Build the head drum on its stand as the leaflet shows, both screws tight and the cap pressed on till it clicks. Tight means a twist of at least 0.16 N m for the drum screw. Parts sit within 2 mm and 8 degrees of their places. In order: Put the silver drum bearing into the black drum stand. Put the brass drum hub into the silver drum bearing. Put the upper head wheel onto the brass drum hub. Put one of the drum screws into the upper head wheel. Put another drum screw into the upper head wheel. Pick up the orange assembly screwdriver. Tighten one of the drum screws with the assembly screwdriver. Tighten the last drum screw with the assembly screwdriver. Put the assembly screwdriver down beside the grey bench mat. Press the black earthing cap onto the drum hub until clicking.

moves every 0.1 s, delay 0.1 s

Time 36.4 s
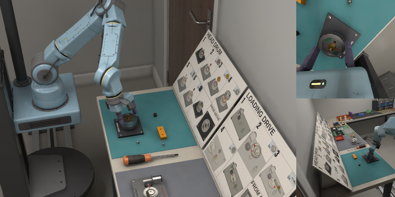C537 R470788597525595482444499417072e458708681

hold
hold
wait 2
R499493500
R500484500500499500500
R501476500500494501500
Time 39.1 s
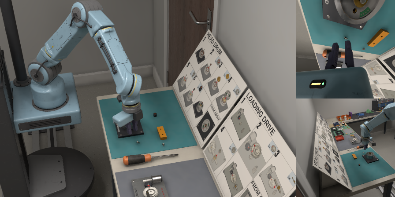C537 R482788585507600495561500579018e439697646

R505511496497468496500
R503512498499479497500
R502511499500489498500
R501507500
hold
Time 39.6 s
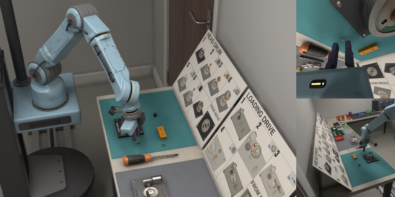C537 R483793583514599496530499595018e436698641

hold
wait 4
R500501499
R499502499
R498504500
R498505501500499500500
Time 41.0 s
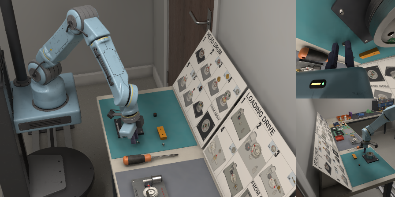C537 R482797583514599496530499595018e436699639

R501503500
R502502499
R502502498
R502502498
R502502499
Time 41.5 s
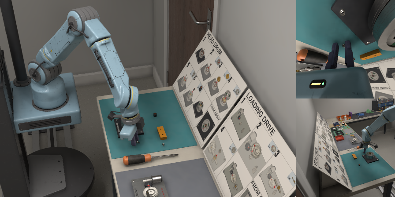C537 R483798583514599496530500595018e437700638

R502502499
R502503499
R502503499
R500500500
hold
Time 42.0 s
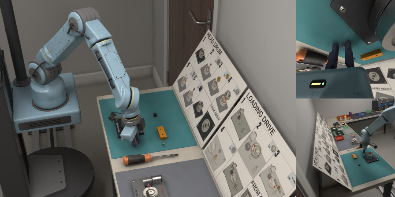C537 R483799582513599496530500595018e438700638

hold
hold
hold
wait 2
R500500501500500500482
hold
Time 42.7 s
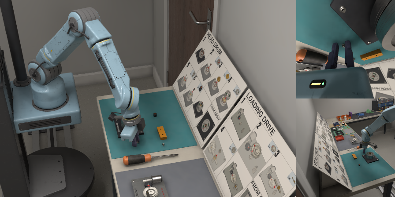C537 R483799582514599496530500595018e438700638

hold
hold
hold
hold
hold
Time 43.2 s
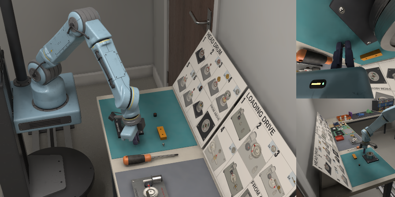C537 R483799583514599496530500595008e438700638

hold
R500493500500499501500
R499485501500497502500
R496477506501489506500
R494472511502480512500
R493473514501473517500
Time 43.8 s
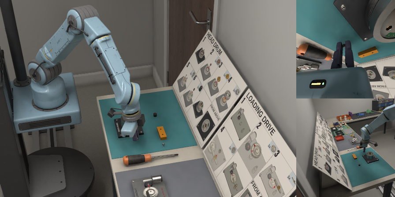C537 R482791584507600499519500598008e436698641

R491476515499469520500
R490481515497467521500
R490485515494466521500
R491490515491465521500
R491493514489464520500
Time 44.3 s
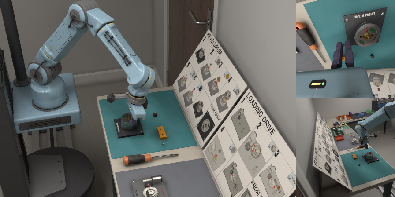C537 R477780592473595487460501592008e438695651

R492496513486464518500
R493497513484464515500
R495497513482465513500
R496497513480465511500
R498497512481468507500
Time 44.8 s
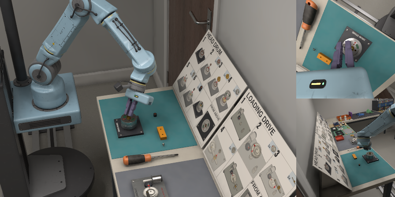C537 R474778599469575441411500546008e436690668

R498497511482471504500
R499499509484475503500
R500502509486478502500e500500526
R500505508487480500500e506504529
R500507507491485499500e509507522
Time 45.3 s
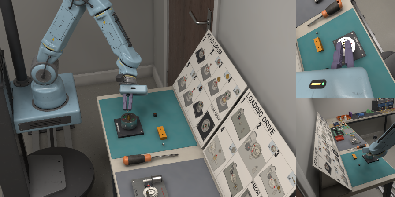C537 R473778605501552414400500499008e434688683

R500509504495492500500
R501508501498496500500
hold
hold
R500500500
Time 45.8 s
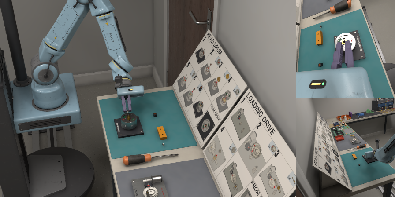C537 R473781607512546412401500487008e437690685

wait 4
R500501500
R500502500500500502500
R501503499500500505500
R501504499500500506500
R501505499500500506500
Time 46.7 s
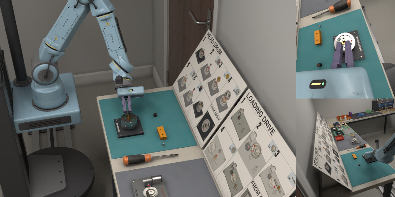C537 R474782606510546412401495487008e439691686

R500504499500500504500
R500504499
R500503500500500501500
R500503500
R500503500
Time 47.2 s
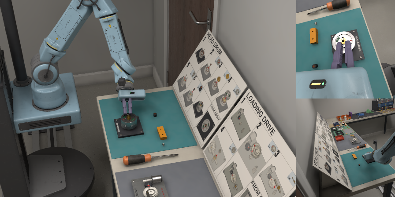C537 R474784606507547412401490487008e441693686

R500503500
R500503500
R500502500
hold
hold
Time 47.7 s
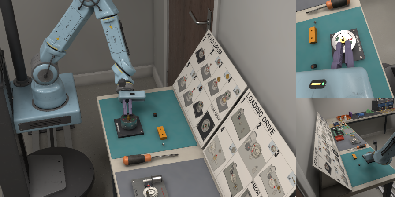C537 R474785606507547412401490487008e442693686

R500501500501500500510
R500501500501500500505
hold
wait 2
R499500500
hold
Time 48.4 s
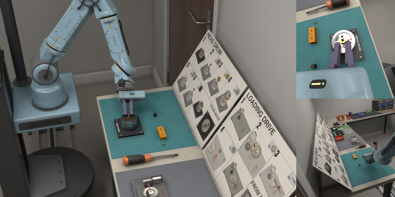C537 R474785606507547412401491487012e441693686

R499499500
hold
hold
hold
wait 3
R500493500500501500500
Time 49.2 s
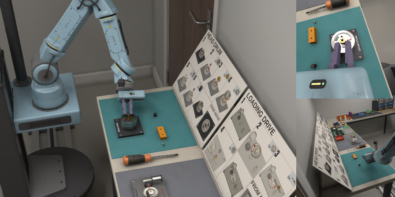C537 R473785606507547412401491487013e441693686

R501486499501503500505
R502485497503509501500e491493493
R504489495506516501500e496496484
R506492494508519501500e500499478
R507495493510524500500e507504474
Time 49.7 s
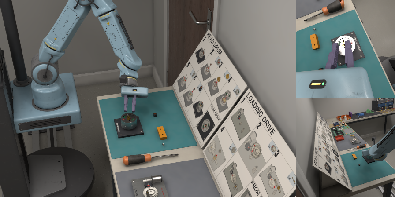C537 R474779604492553415401490503018e437690683

R508499492512530499500e516511473
R510503492514535497500
R512503493514538494500
R514503493513538492500e523522467
R515502492512539490500e519523463
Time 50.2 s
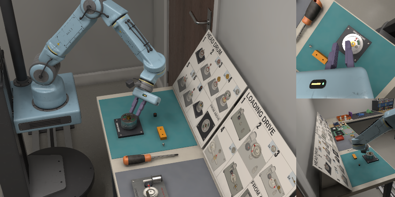C537 R481779600451573453423490563018e448699664

R515502491511540488500
R516502492509540486500
R517502491506539485500
R518501491503540485500
R519502490501540485500
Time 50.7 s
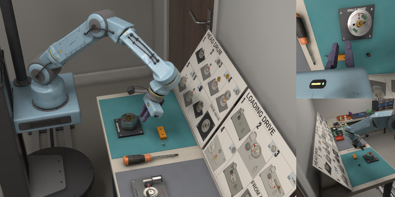C537 R490780595456590500484492598018e454710647

R520503490499539485500
R520504488496540485500
R519505488494540486500
R519507487492539487500
R519508486490539488500
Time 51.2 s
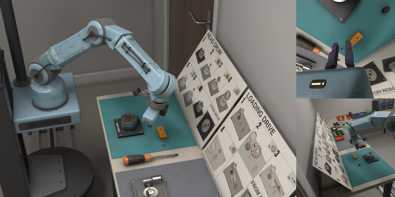C537 R500783588489599512553496585018e453712641

R520510486489540490500
R518511486488539492500e514507517
R516513486488536494500
R513515488489531497500
R509516491491523498500
